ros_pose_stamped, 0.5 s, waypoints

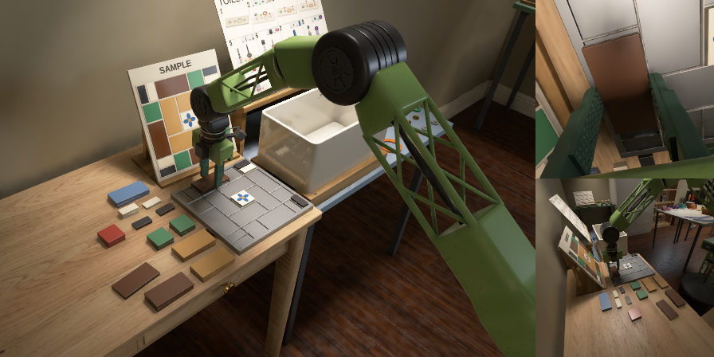R 1017 -99 29, 0 0 -100, -100 6 0, 46. Base. Camera 242 667 890, 48 -63 -61, -74 -66 10
pose: {position: {x: 1.0171, y: -0.0992, z: 0.0294}, orientation: {x: -0.685, y: 0.728, z: 0.002, w: 0.000}}
gripper: {position: 0.0455}
base: {forward: 0.0000, left: 0.0000, turn_left: 0.000}

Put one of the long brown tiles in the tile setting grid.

pose: {position: {x: 1.0163, y: -0.0995, z: 0.0210}, orientation: {x: -0.685, y: 0.728, z: 0.001, w: 0.003}}
gripper: {position: 0.0354}
base: {forward: 0.0002, left: 0.0000, turn_left: 0.000}
